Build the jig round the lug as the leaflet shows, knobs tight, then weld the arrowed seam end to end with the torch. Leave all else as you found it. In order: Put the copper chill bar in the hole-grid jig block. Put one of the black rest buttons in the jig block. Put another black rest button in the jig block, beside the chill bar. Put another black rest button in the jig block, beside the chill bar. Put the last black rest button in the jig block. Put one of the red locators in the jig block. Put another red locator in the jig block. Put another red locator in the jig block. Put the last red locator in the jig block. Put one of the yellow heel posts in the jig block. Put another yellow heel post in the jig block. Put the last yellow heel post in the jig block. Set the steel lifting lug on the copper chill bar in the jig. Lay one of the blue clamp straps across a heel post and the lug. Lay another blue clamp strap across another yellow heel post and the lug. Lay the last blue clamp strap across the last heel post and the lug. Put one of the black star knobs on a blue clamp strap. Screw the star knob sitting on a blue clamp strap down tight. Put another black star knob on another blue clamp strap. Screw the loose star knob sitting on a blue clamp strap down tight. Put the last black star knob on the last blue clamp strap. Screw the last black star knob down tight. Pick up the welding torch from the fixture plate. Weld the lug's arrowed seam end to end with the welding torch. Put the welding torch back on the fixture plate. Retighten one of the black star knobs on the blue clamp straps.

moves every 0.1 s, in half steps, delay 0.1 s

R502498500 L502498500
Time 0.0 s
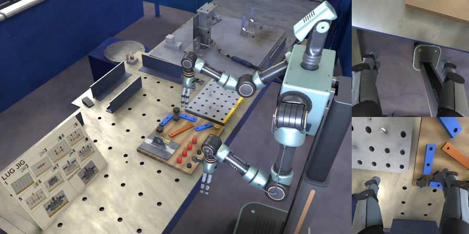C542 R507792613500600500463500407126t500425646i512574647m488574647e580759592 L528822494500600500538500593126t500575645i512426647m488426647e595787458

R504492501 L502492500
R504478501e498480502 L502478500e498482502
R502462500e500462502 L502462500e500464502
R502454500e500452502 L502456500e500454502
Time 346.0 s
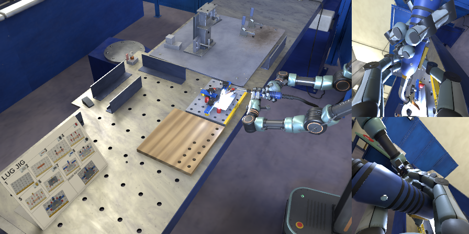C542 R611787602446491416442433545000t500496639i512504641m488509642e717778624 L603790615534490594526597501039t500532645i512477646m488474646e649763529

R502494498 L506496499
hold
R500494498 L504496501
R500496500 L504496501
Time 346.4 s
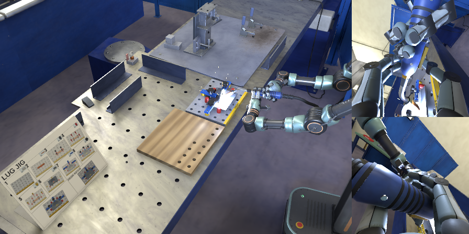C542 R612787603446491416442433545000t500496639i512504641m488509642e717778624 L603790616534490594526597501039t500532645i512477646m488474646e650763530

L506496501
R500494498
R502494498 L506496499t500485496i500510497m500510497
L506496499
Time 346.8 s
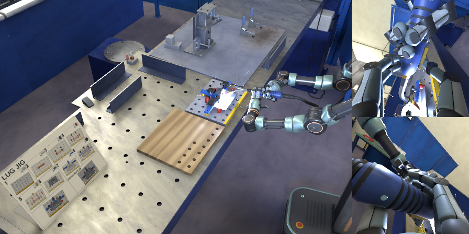C542 R612787603446491416442432545000t500496639i512504641m488509642e718778625 L603790616534490594526597501039t500532645i512477646m488474646e650763530

R500496498 L506496499
R502494498 L506496499
R509484494 L513486495t500484496i500511497m500511497
R515476489 L520478490
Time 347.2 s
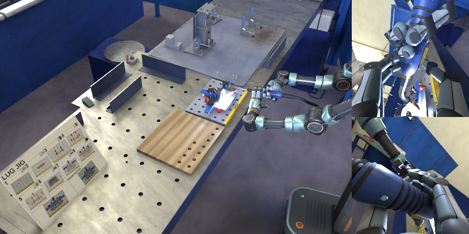C542 R613786604446491416442432545000t500496639i512504641m488509642e719779625 L604789617534490594526597501039t500532645i512477646m488474646e652765530

R513480488 L518480489
R508486491497504493500 L512488492
R501494494
hold
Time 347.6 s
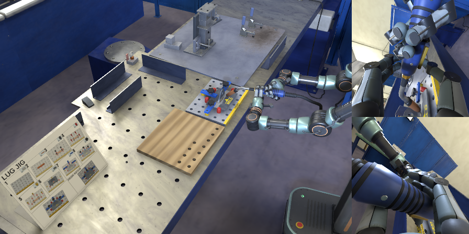C542 R615784602446490416442432545000t500496639i512504641m488509642e721779624 L606787615534490594526597501039t500532645i512477646m488474646e655767529

R496496497
hold
hold
hold
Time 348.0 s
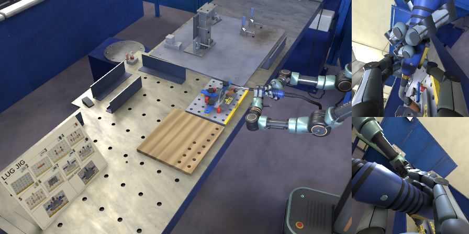C542 R615784603446490416442433545000t500496639i512504641m488509642e721779624 L606787616534490594526597501039t500532645i512477646m488474646e655767529

hold
hold
hold
R492502498 L496502499
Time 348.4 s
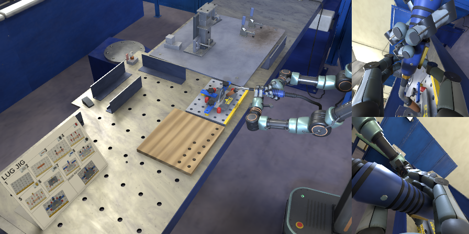C542 R615784602446490416442433545000t500496639i512504641m488509642e721779624 L606787616534490594526597501039t500532645i512477646m488474646e655767529

R488506500 L492508500
R485508501 L489510502
R487506502 L494508501
L498502500
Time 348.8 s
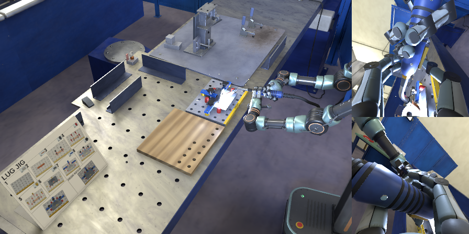C542 R612787603446490416442433546000t500496639i512504641m488509642e718778625 L603790617534490594526597501039t500532645i512477646m488474646e650764530

R500496498 L504498499
R502494498 L506496499
L506496499
R500494498 L504496499
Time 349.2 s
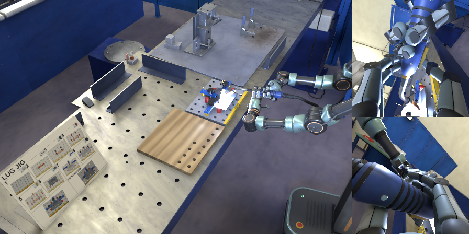C542 R613787604446490416442432545000t500496639i512504641m488509642e718778625 L604790617534490594526597501039t500532645i512477646m488474646e650763530

R498494500 L504496501
R500494500
L506496499
R500494498 L506496499
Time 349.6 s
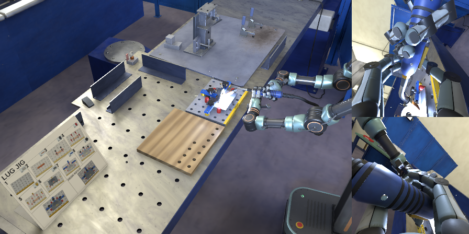C542 R613787604446490416442433545000t500496639i512504641m488509642e718778626 L604790618534490594526597501039t500532645i512477646m488474646e650763531

R500494498 L506496499
R500494498
R500496500 L506496499
L506496501
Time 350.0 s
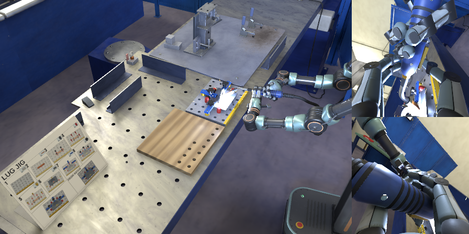C542 R613787605446490416442433546000t500496639i512504641m488509642e718778626 L604790618534490594526597501039t500532645i512477646m488474646e651764531

R500494500
L506496499
R500494498 L506496499
R502496498 L506496499
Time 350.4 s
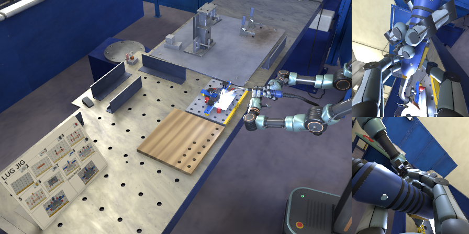C542 R613787605446490416442433546000t500496639i512504641m488509642e719778626 L604790618534490594526597501039t500532645i512477646m488474646e651763531

L506496499
R500494500 L506496499
R500494500 L506496501
hold
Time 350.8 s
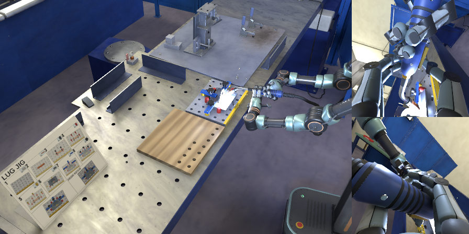C542 R613787606446490416442433546000t500496639i512504641m488509642e719778627 L605790619534490594526597501039t500532645i512477646m488474646e651764531

R500496498
R500494498 L506496499
R500494498
R500494498 L506496499
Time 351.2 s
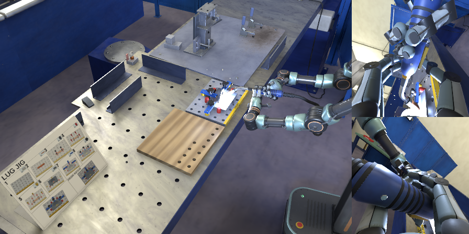C542 R614787606446490417442433546000t500496639i512504641m488509642e719778627 L605790620534490594526597501039t500532645i512477646m488474646e651764532

R500496498 L506498499
R500496500 L506498499
hold
R500494498 L506496499
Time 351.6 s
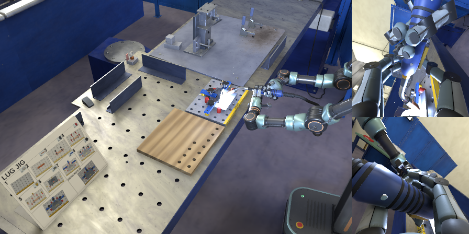C542 R614787607446490416442432546000t500496639i512504641m488509642e719778628 L605790620534490594526597501039t500532645i512477646m488474646e651763532

R500494498 L506496499
R500494500 L506496499
L506496499
R500494498
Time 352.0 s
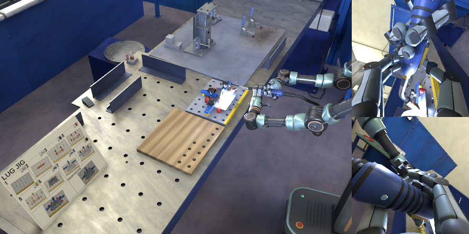C542 R614787607446490417442432546000t500496639i512504641m488509642e720778628 L606790621534490594526597501039t500532645i512477646m488474646e651764532

R500494498 L506498499
R500494500 L506498499
L506498499
R500494498 L506496499
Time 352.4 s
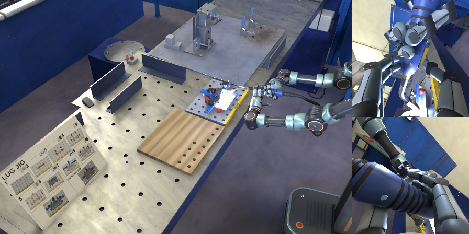C542 R615787608446490417442433546000t500496639i512504641m488509642e720778628 L606790621534490594526597501039t500532645i512477646m488474646e651763532

R500494498 L506498499
R500496500 L506498499
L506498499
R500494500 L506496499
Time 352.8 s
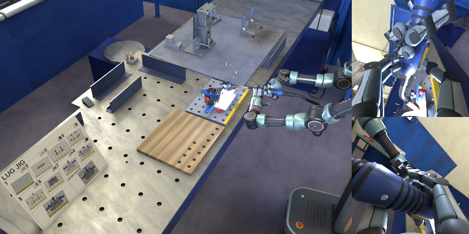C542 R615787608446490417442432546000t500496639i512504641m488509642e720778629 L606790621534490594526597501039t500532645i512477646m488474646e652763533

L506496499
R500494498 L508498500
R502496498
hold
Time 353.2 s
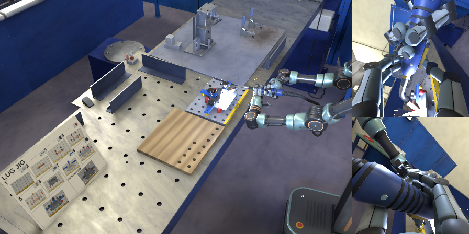C542 R615787609446490417442432546000t500496639i512504641m488509642e720778629 L606790622534490594526597501039t500532645i512477646m488474646e652764533

hold
R498494498 L505496497
R499492496
R508484491 L514486493
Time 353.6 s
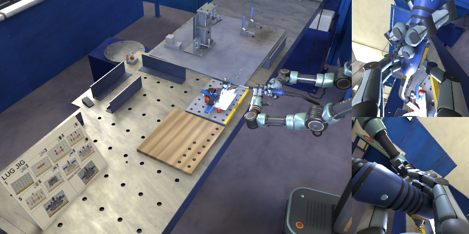C542 R615787609446490417442432546000t500496639i512504641m488509642e720778629 L606790622534490594526597501039t500532645i512477646m488474646e652764533

R515476487 L521478488
R513478488 L521480488
hold
R499494496t500509496m500489496
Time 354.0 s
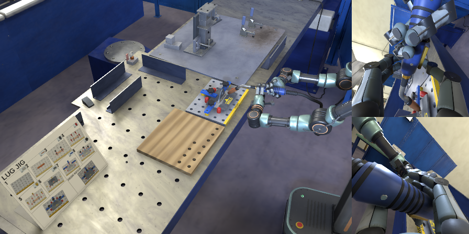C542 R618784607446490417442433546000t500496639i512504641m488509642e723779628 L609787620533491594526597501039t500532645i512477646m488474646e657767532

hold
hold
hold
hold
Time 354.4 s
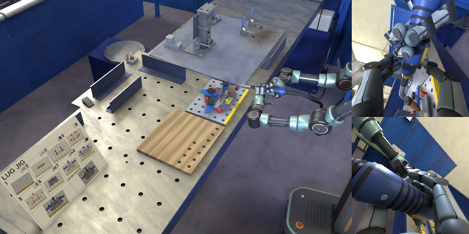C542 R617784608446490417442433546000t500496639i512504641m488509642e723779628 L609787621533490594526597501039t500532645i512477646m488474646e657767532

hold
hold
hold
hold
